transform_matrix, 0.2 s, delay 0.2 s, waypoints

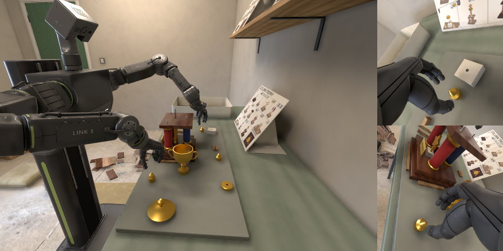R 403 -202 90, -1 0 -100, 58 82 -1, 40, tips 13 13 105, 20 66 105, 5 66 105, -8 34 55, -18 33 50. L 584 243 80, 0 -1 -100, -52 -85 1, 40, tips 13 -13 104, 20 -65 105, 5 -66 105, -8 -33 56, -18 -32 50. Base. Camera 567 -709 440, -6 93 -37, 100 6 0
right matrix: -0.815 0.579 -0.014 0.403 0.579 0.815 -0.003 -0.202 0.009 -0.011 -1.000 0.090; gripper: 0.040; thumb: 0.013 0.013 0.105; index: 0.020 0.066 0.105; middle: 0.005 0.066 0.105; ring: -0.008 0.034 0.055; little: -0.018 0.033 0.050
left matrix: 0.855 -0.519 -0.002 0.584 -0.519 -0.855 -0.013 0.243 0.005 0.012 -1.000 0.080; gripper: 0.040; thumb: 0.013 -0.013 0.104; index: 0.020 -0.065 0.105; middle: 0.005 -0.066 0.105; ring: -0.008 -0.033 0.056; little: -0.018 -0.032 0.050
base: 0.000 0.000 0.000

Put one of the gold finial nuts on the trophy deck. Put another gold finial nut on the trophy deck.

right matrix: -0.863 0.506 0.004 0.401 0.506 0.863 0.002 -0.209 -0.003 0.004 -1.000 0.077; gripper: 0.041; index: 0.020 0.065 0.105; middle: 0.006 0.066 0.105; little: -0.018 0.033 0.049
left matrix: 0.861 -0.508 0.004 0.587 -0.508 -0.861 -0.002 0.245 0.005 0.000 -1.000 0.079; ring: -0.009 -0.033 0.056; little: -0.017 -0.032 0.050
base: 0.001 -0.001 -0.001
